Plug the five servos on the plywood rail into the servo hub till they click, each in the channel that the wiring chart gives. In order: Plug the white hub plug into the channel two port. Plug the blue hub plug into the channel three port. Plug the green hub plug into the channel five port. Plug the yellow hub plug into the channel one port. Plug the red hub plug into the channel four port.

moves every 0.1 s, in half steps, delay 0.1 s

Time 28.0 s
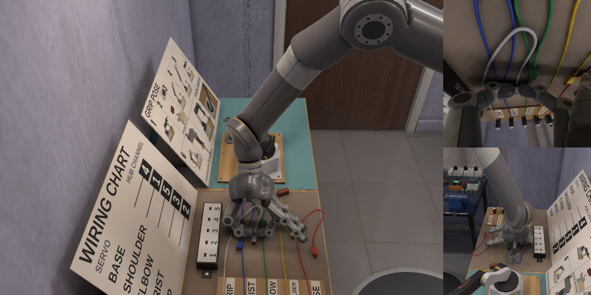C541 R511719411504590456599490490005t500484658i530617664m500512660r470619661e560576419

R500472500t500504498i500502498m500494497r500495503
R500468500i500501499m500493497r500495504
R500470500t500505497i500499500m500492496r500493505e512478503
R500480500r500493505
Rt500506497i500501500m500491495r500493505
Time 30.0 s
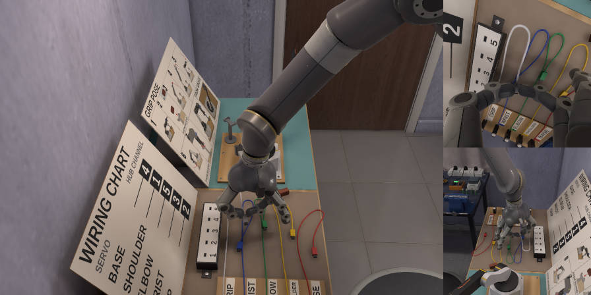C541 R504704417482598496593518531004t500484659i530602673m500512660r470600674e573557402

R491492509523480518500
R489494509523480518500t500514491i500498501m500478486r500499500
R489494509524480520500t500515491m500477485r500498501
R489494509524482520500t500515490i500497501m500477484r500498501
R491496509524482520500
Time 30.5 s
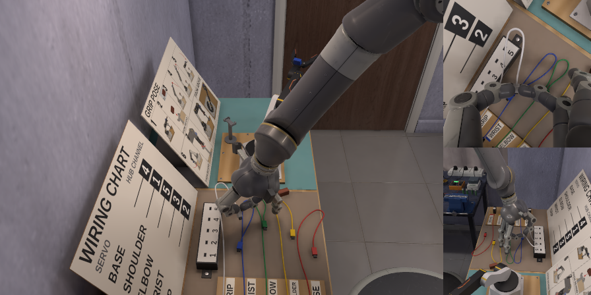C541 R501703419466594511583524551004t500484659i530600674m500512661r470600674e576555398

R490496511524480520500t500516489i500497501m500475483r500497501
R489496509522480521500
R489498509522480521500i500498501m500475482r500497501
R489498509522480521500
R489498509522480521500
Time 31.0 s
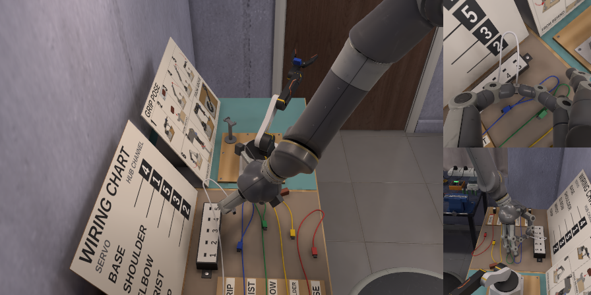C541 R497701423444580522564524573004t500485659i530596675m500512661r470596675e575556395

R489498509521480521500e487520491
R489498509520478520500
R487498510522478521500i500499501r500499501
R486498513522480521500
R488498512521478521500
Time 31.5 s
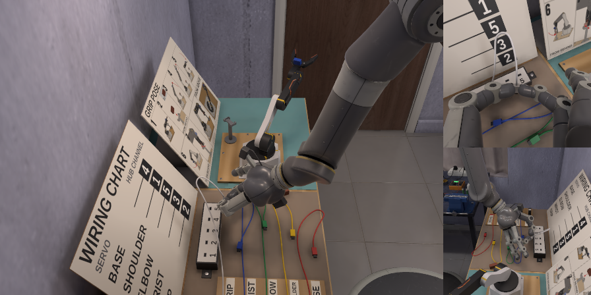C541 R493700425426563524543517588004t500485659i530595676m500512661r470595676e571562393

R486498513520478520500
R486500513520478520500
R483502512521478521500
R482506515522478521500e467556500
R481510515519480518500e468558501
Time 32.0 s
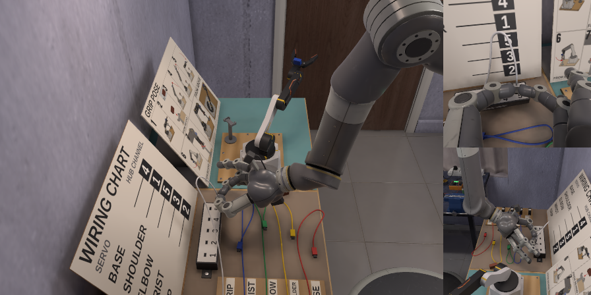C541 R488700429412544517521504598004t500484659i530595676m500512661r470595676e563574394

R479516512516482517500
R480522509509490511500
R485524507
R493514503t500515490i500499500m500477484r500499500
R498504501500500500500t500512492i500497501m500482488r500497501
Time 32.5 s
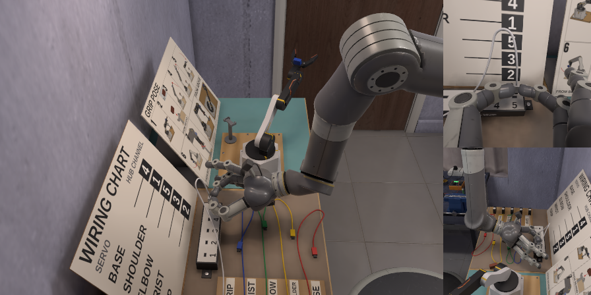C541 R484704431407536513513498599004t500485659i530595676m500512661r470594677e558585396

Rt500508494i500496501m500487492r500496501
Rt500508495i500499501r500499501
Ri500501500r500501500
Rr500502499
R500502500
R501508497501500502500
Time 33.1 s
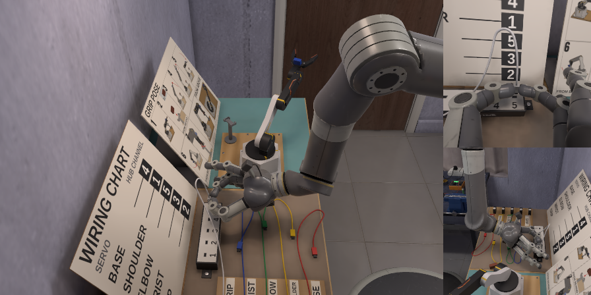C541 R484704431407536513513498599004t500484659i530593677m500512661r470593677e558585396

R503514497
R501514497501498502500
R500512500
R500508500
R500506500i500501499r500501500
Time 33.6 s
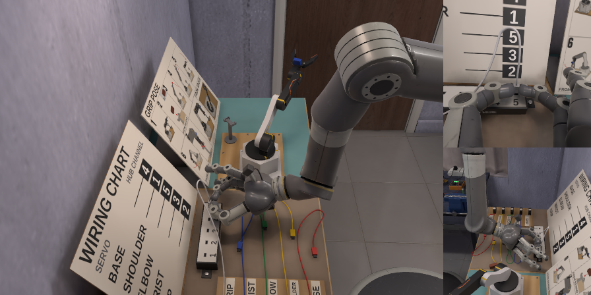C541 R484707430407535512512497599004t500484659i530593677m500512661r470593676e556588397

hold
Rt500509495m500486492
Rt500511493i500501500m500484490
Rt500512492i500501500m500481488
R501504502t500514491m500478485
R501506502t500516489m500476483
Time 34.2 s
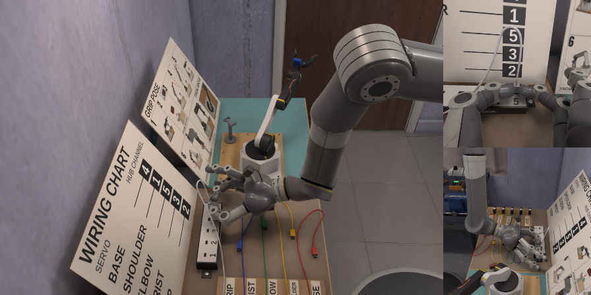C541 R484708430407534512512497599004t500484659i530595676m500512661r470595676e556589397

R500510500t500517489m500475482
R500514500
R500516500
R500518500
R500514500
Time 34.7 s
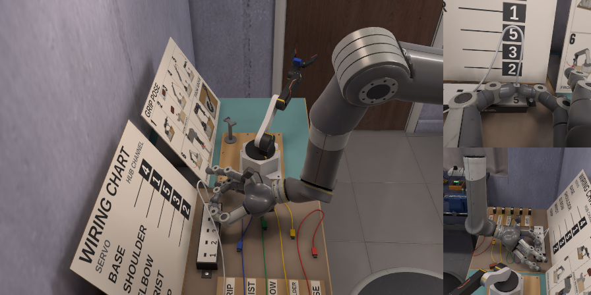C541 R484710430407534512512497599004t500485659i530595676m500512661r470595676e555591397

hold
hold
R500510500
hold
hold
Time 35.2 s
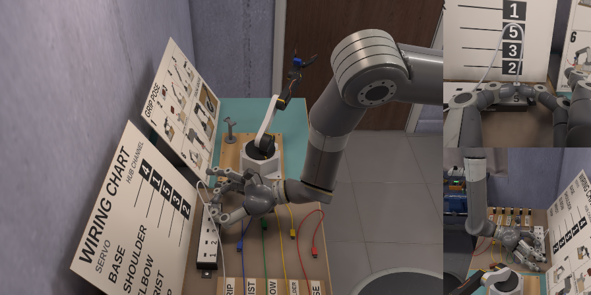C541 R484710430407534512512497599004t500485659i530595676m500512661r470595676e555591397

hold
hold
hold
hold
hold
hold
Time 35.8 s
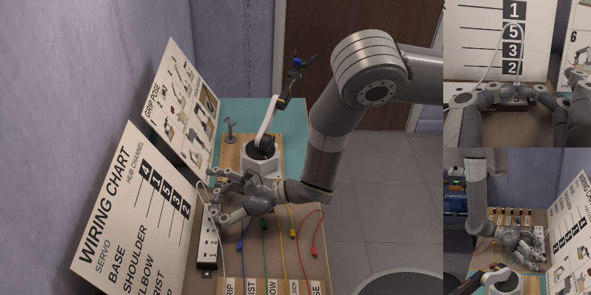C541 R484710430407534512512498599004t500485659i530595676m500512660r470595676e555591397

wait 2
R501504502
R501500502t500512492m500480488
Rt500504497m500493496
Rt500499500m500501500
Rt500498500m500502500
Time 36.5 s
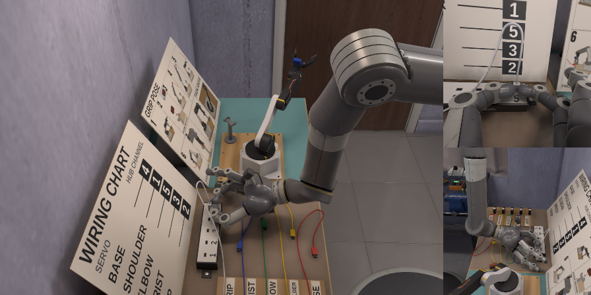C541 R484710430407535512512498599004t500484659i530595676m500512661r470595676e555591397

R500500500t500496500m500504500
Rt500495500m500505500e500502491
Ri500515492m500505500r500515492
Rt500498499i500517491r500519489
Ri500520487r500523485
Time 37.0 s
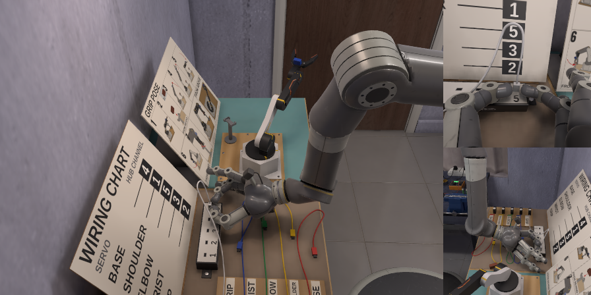C541 R484710430407535512512497599015t500480658i530606671m500518661r470606671e555591396

Ri500515489r500516489
R502498499t500499500i500513490m500501500r500511492
R515482500m500501499r500506495
R526468499497502499500i500505496
R522470499490510493500
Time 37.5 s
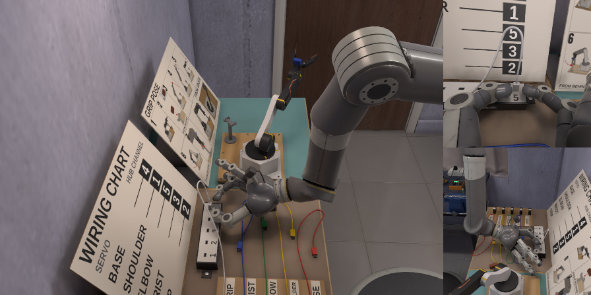C541 R487707430407535512513498599017t500479658i530624658m500519660r470622659e557587396

R511480500483518486500r500504497
R505486498479520483500
R504488500478522481500r500503497
R503488501479522479500e532446494
R500488500479522479500
